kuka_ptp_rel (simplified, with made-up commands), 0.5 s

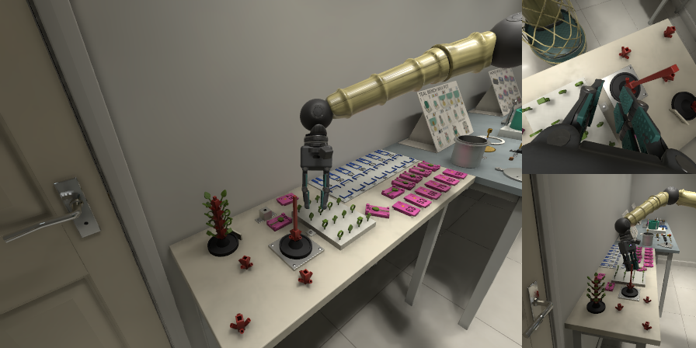R joints 99 24 67 84 -50 -68 -88, 766 38 127, -31 33 -89, 72 69 0, 30. Torso joints 665. Camera 400 473 506, 72 -52 -46, -61 -79 -7

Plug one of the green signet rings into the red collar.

PTP_REL {A1 -0.47, A2 -2.81, A3 -1.06, A4 0.47, A5 -9.82, A6 -10.32, A7 -30.76}
SET_torso({t1 -1.2})
